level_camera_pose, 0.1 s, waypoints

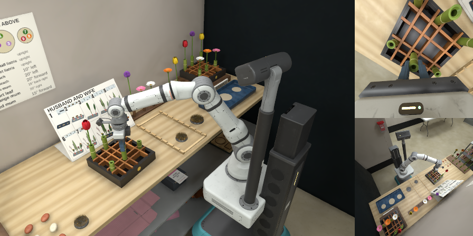R -277 895 1017, -1 100 0, -5 -1 100, 22. Base. Camera 1034, -1 58 81, 100 2 0
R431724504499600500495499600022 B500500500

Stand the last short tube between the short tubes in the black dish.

R431726504499600500496500600000
